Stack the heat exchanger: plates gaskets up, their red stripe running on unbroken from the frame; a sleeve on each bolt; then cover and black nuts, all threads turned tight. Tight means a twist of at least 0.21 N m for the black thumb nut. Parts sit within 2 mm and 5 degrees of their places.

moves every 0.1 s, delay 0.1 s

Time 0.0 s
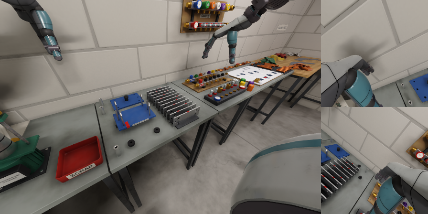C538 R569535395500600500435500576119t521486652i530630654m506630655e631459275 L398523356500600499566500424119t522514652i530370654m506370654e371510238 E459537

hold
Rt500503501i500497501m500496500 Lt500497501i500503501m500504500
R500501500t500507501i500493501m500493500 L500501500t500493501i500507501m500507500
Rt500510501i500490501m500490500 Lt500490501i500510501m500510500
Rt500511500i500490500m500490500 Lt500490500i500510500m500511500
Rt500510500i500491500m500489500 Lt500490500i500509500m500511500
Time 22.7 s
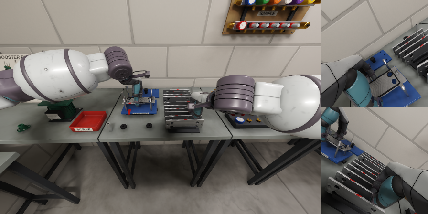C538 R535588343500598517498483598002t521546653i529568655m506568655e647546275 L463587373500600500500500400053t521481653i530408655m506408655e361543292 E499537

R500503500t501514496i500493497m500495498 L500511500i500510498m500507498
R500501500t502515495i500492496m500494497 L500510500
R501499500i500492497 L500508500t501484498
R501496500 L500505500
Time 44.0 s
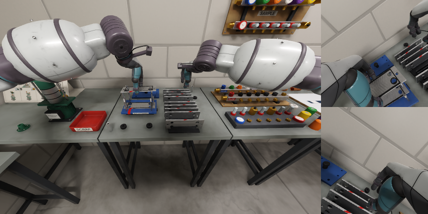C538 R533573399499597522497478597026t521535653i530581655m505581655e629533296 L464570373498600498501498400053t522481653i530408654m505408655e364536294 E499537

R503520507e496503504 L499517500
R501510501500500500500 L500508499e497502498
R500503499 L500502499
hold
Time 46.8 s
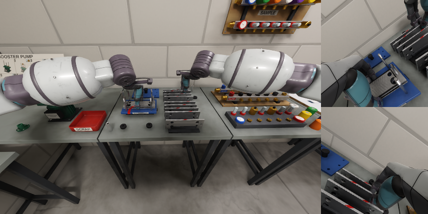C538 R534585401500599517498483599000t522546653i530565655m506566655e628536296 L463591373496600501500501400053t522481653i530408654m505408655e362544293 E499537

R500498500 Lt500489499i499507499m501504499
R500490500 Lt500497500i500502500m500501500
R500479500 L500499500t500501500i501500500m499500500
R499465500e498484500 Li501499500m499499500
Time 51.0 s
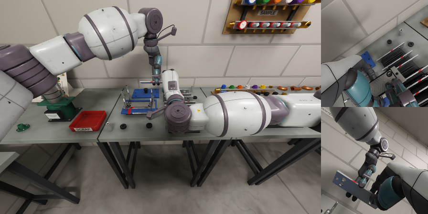C538 R503558374499538592499408538000t522546653i530566654m505566655e619550304 L489562382501585448501448415052t522479653i530407655m506407655e402528316 E499537

Rt500504499i500498499m500499499 Lt501482497i500512498
R500500499t500499500i500501500m500501500 Lt501483497i499511498m500508498
Lt501484497
R500499498t500499500m500501500 Lt501484498i500510499
R501495493t500499500i500501500 Lm500507499
R505491486t500497500i500503500m500503500e506494496 Lt501482498i500511499
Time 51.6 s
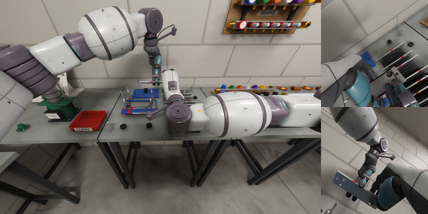C538 R503558373499538592499408538004t521544653i530568655m505568655e619550303 L489562381501585448501448415053t522480653i530407655m505407655e402528316 E499537

R520491484t500493500i500509500m500508500e520492485 Li500510498
R533493486499500500500t500490500i500511500m500512500e533493474 L500500500501500500500t500484498
R536499490492500500500i500510500m500510499e536492470 L498500498502500500500t500486498i500509498
R532505493486500500500t500496500e530487472 L494500497504500500500i500508499m501506498
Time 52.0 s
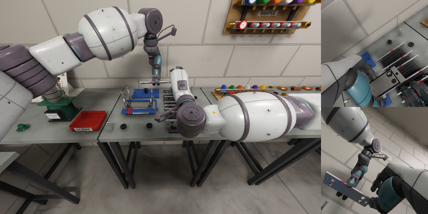C538 R513555367499540592499408540021t521536653i530577654m505577655e627547297 L489563382501586449501449414053t521480653i530407655m505407655e402528316 E499537

R522507494482500500500t500499500e522485478 L488500496507500500500t500486498
R514509495481500500500t500501500e516485484 L484500493509500500500
R511509495481500499500 L480500492511500500500t500485498i500509499
R511509495480500499500 L478501491512500500500
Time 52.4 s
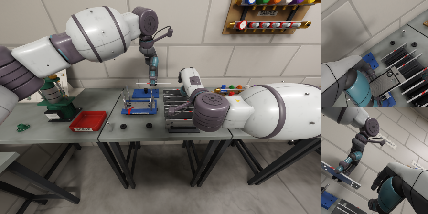C538 R522560364498562578499422562027t521534653i530581655m505581654e637542288 L484563380500591459501459409053t521480653i530407655m506407655e394528313 E499537

R511509495480500500500 L478502491513500500500t501484498m500507499
R512510496480500500500e507485490 L478502491513500500500
R512510496480500500500 L478502490513500500500t501485498
R512510496480500499500 L477503490513500500500m500507498
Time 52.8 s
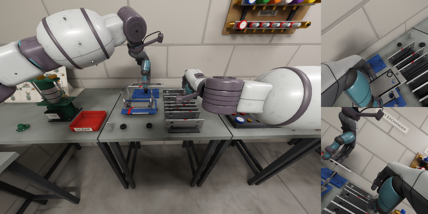C538 R527565362499583556498444583026t521535653i530581655m505581654e641536283 L474564377500598478501478402053t521480653i530407655m506407655e379530305 E499537

R511510496480500499500 L478507490513501500500e468506477
R511510497481500500500 L479513491512500500500t501486498m500506498
R511516497482500500500 L485519494508500500500
R510521498483500500500e501496498 L492524496505500500500i499508499
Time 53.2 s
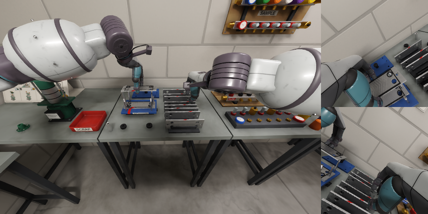C538 R532571359499595531498469595026t521535653i530581655m505581654e644532280 L465568373500600497501497400053t521480653i530407655m506407655e366533296 E499537

R507523499489500500500 L497522499
R504521500495500500500 L499515500
R501513499 L500507500
hold
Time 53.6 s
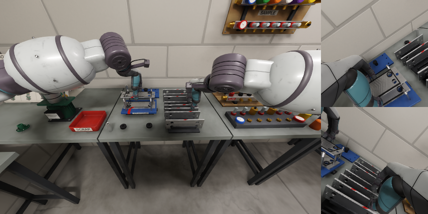C538 R535580358499599517498483599026t521535653i530581655m505581654e644533279 L464576373500600500501500400053t521480653i530407655m506407655e362538293 E499537

Lt501485498i500509499
R500500500
Rt500501500i500499500m501499500 L500501500
R501504501500500499500t500504500i500495500m501496500 L500504501500500499500
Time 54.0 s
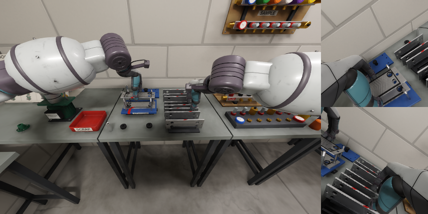C538 R535580357499599517498483598026t521535653i530581655m506581654e644534279 L464577373500600500501500400053t522480653i530407655m506407655e362539293 E499537

R501508500 L500507501
R500511500t500504500i500495500m500496500 L500509501
R500511500t500503500i500495500m500496500 L500509500
R500510500t500503500i500495500m500496500 L500509500t500486498i500508498m500506499e499501499
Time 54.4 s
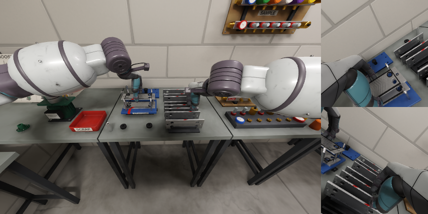C538 R535584358500599517498483598015t521540653i530575655m506576654e644536279 L464580373501600500501500400053t522480653i530407655m506407655e362541292 E499537

R500509500t500503500i500495500m500496500 L500509500
R500507500t500503500i500495500m500496500 L500510500
R500506500t500502501i500495500m500496501 L500512499t501484498i500509499
R500505500t500502501i500494500m500496501 L500511500t501483498i500510499
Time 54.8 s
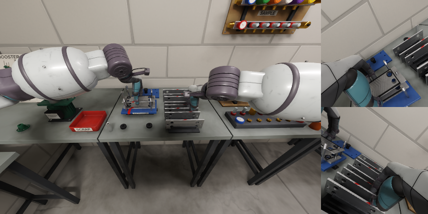C538 R535587358500599517498483598005t522545653i530569655m506571654e644537280 L464584373501600500501500400053t521480653i530407654m506407655e361542292 E499537

Rt500503501i500497500m500496501 L500511500t501482497m500507498
Rt500502499i500497499m500500499 L500512500t501483497
R501503500t501507497i500495497m500499498 L500512501t501484498
R501501500t501513495i500491496m500498498 L500510501t501485498i500509498
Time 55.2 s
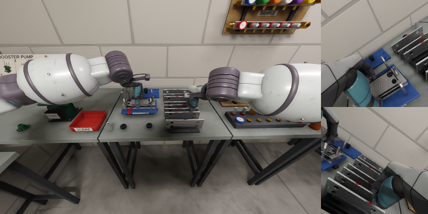C538 R535587358500598518498482598002t522545654i530567655m506568654e644537280 L464589373501600500501500400053t521480653i530407655m505407655e361545292 E499537

R501498500t501514495i499490496 L500507500
R500495500t501513496m500497499 L500504500m500506499
R500493500 Lt501483498i500509499
R500495500 Li500510499m500507499
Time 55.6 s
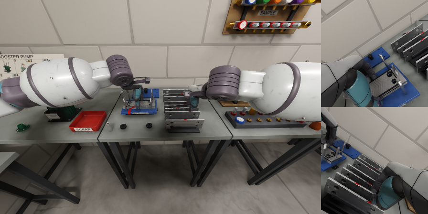C538 R535586357500599517498483598000t521546653i529566655m506567654e644537280 L463592373501600500501500400053t521480653i530407654m505407655e361546292 E499537

Lt501482497
R500499500 Lt501484497
Lt500485498i500509498
R500497500 Lt500489499i500507499m500505499
R500490500e499493500 Lt500496500i500502500m500502500
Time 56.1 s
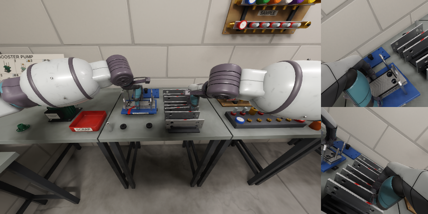C538 R535585357500599517498483599000t521547653i529566655m506567654e644536280 L463592373501600500501500400053t521480653i530407655m505407655e361546292 E499537

R500481500e499488500 L500499500t500499500i500499500m500499500e498496499
R499468500e498483500 Lt501500500
R498458501501500500500 L500498500t501500500i500499500m500499500
R492460501507500500500 L500491499t500501500i500499500m500499500
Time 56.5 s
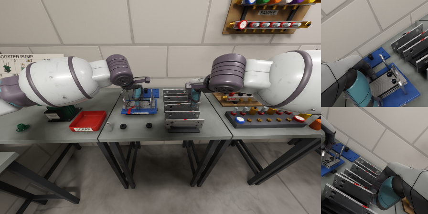C538 R535575358500598518498482598000t521546653i529566654m506568654e643530279 L463592373501600500501500400056t522482653i530406655m505406655e361545292 E499537

R485471501513500500500 L500482499t500502500i500497500m500497500
R481483501517500500500 L500468500t500506500i500493500m500492500
R481494502518500501500e492504510 L500457501499500500500t500508500i500491500m500490499
R481498502519500501500e490506512 L505451502496500500500t500509500i500490500m501489499
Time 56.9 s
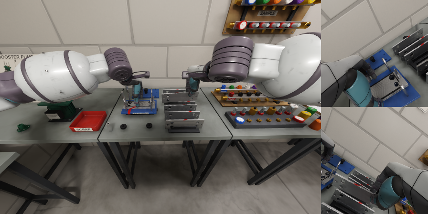C538 R530564359500594533498467594000t521546653i529566654m506568654e641529282 L463584373501600500501500400062t522484653i530402655m505402655e361542292 E499537

R480498502519500500500 L511452505493500500500t500508500i499491500m501491500e519472515
R480499502519500500500 L518460509488500500500t500504500m500495500
R480499503519500501500 L523469511484500501500m500498500
R480500503519500501500 L526476512482500501500
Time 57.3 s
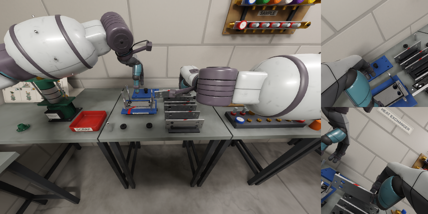C538 R521561361500581558498442581000t521546653i529566654m506568654e636532289 L468564375501599489501489401083t522494653i530390655m506390655e369531298 E499537

R480499504519500500500e483515519 L527478512481500501500
R480500503519500500500e481513519 L526479512482500501500
R481499503519500501500 L526482509483500500500
R481499504518500501500 L526496500486500500500
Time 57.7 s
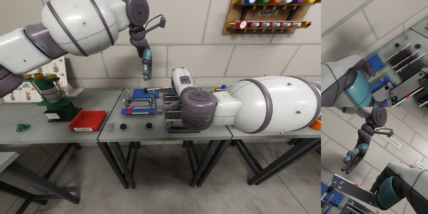C538 R511560363499559581499419559000t521546653i529565654m506568654e626541298 L480552379500591459501459409084t522494653i529390655m506390655e394523312 E499537

R482500504516500500500 L524512492489500501500e524502510
R486501503513500500500 L516518489
R491500502509500500500 L508516490499499500500
R495500500505500500500 L504510493
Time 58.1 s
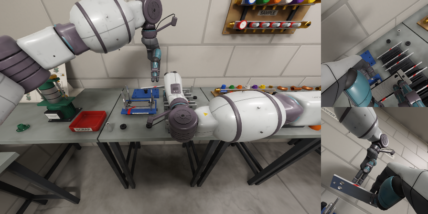C538 R504559365499540591499409540000t521546653i529565654m506568654e619546303 L489556375500585447502447415084t522494653i529390655m506390655e400525315 E499537

R498499500
L500500500
hold
L500501500t500498500i500501500m500502500
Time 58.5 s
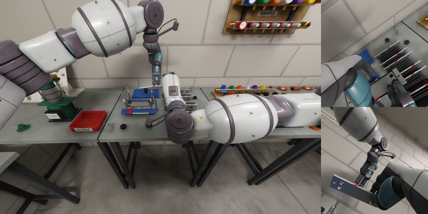C538 R503559365499538593499407538000t521546653i529565654m506568654e619547304 L490558374500585447502447415084t522494653i529390655m506390655e399526315 E499537

L499507497501500496500t500495500i500504500m500505500
L499513495502499493500t500491500i500507500m500508500
L497513495502498493500t500490500i500510500m500510500
L498509496501499494500t500489500i500511500m500511500
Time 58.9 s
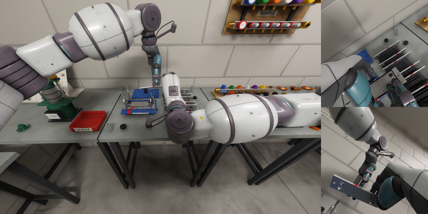C538 R504559365499538593499407538000t521546653i529565654m506568654e619547304 L490561373505586449500449414075t522490653i529394655m506395655e396529314 E499537

L500505497t500490500i500511500m500506500
L501501499500499499500t500498500i500505500m500505500
Rt503513496i500492497m500495498 Lt500502500i500501500m500501500
L500500500500500500500t501492499i500507499m500504499
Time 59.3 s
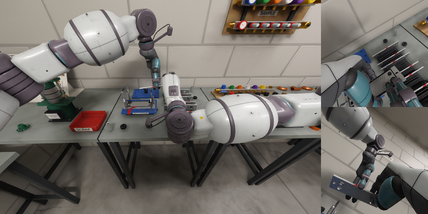C538 R504559365499538593499407538000t521546653i529565654m506568654e619547304 L490564372510586450498450414056t521480654i529404655m506404655e392532313 E499537

Lt501480497i500514498m500507498
Lt502473494i500518496m500510497
Lt502475495
Lt502474495i500520496m500511498
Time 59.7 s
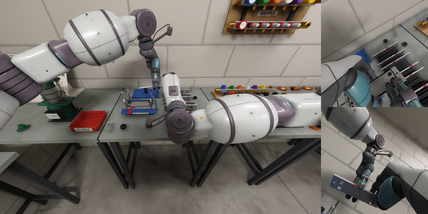C538 R504559365499538593499407538000t521546653i529565654m506568654e619547304 L490564372510586450498450414052t522479653i529406655m506406654e392532313 E499537

Lt501475495i500518497
Lt501476495m500510498
Rt503510497i500494498m500497499 Lt501478496i500516497m501509498
R500500500t501503499i500498499m500499499 Lt501480496i500515497m501508498
R500500499t500499500i500501500m500501500 Lt501481497i500514498
Lt501482497
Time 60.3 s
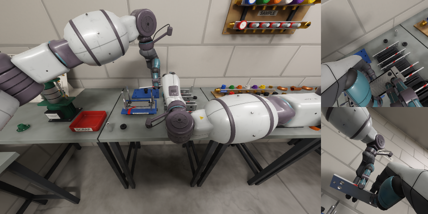C538 R504559365499538593499407538001t521546653i530566654m506569654e619547304 L490564372510586450499450414052t522479653i529406655m506406654e392532313 E499537

R500499499t500499500i500501500m500501500 Li500513498
R502495493m500501500e503495499 Lm500507499
R506491486t500497500i500503500m500503500e507493496
R519489485t501493500i500508500m500507500e519491486 Lt501483498i500512498
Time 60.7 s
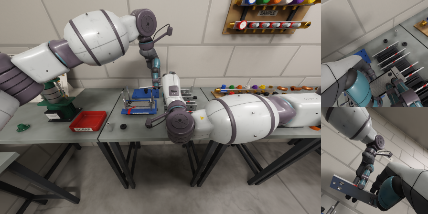C538 R504557363499538593499407538005t521544653i530567655m506570654e620545303 L490563372510586450498450414053t521479653i530407655m506406655e392532312 E499537

R532489490498500500500t501490500i500512500m500510500e534491473
R536496501492500500500i500511500m500508500e538489468 L498500499502500500500
R532503512486500500500t500497500e533487470 L494500499504500501500t501483497i500511498m500506498
R521508518482500500500e521485479 L488501500506500502500
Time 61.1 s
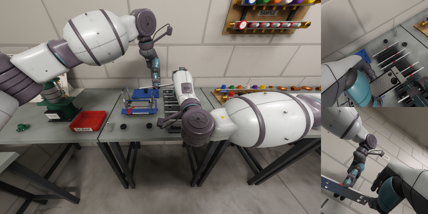C538 R515554360499542591499409542024t521535653i530579654m506580654e631542294 L489563372510586451498451413053t521480653i530407655m506407655e391532312 E499537

R514509520480500499500 L484500500509500502500t501484498
R511509520480499499500 L481500499511500502500t501483498e478496488
R512510519481500500500 L478500498512501502500t501482497e474497485
R512509519481500500500 L478499498513501503500i499511498e474499484
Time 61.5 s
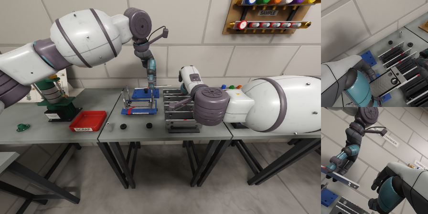C538 R523559368499566575498425566026t521535653i530581654m506581654e638536287 L483564372507592462500462408053t521480653i530407655m506407654e384531308 E499537

R511509520480500500500 L478500499513500503500e475501484
R511510521480500500500 L478501499513500502500e475501483
R512511521480499500500 L478502499513500502500
R512511521481499499500 L477506499513500503500
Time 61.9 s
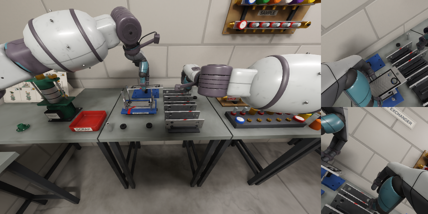C538 R529565377499587550498450587026t521535653i530581654m506581654e638529285 L472564373503599484500484401053t521480653i529407655m506407654e370531299 E499537

R512512521481500499500e493488506 L479513498512500503500
R511516520482500500500 L485519499509500502500
R509520518484500500500 L491523500505500501500
R507523512489500500500 L497522500
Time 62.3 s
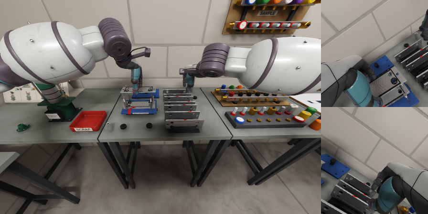C538 R533571384499596527497473596026t521535653i530581654m506581654e636527288 L464569373500600499500499400053t521480653i529407655m506407654e364535294 E499537

R503521506 L500515501
R502513501499500500500 L500507500
R501504499
hold
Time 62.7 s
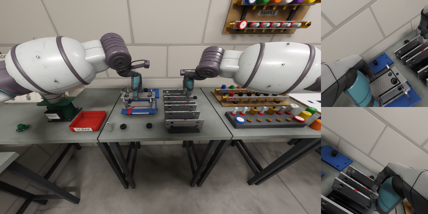C538 R535580387499599516497484599026t521535653i530581654m506581654e635529289 L463577373499600500500500400053t521480653i529407655m506407654e362539293 E499537

hold
R500506500501501500500t500501500i500499500m500499500 L501504501
R501511500t500504500i500495500m500495500e500501500 L501508501
R501513500500501500500 L500510500
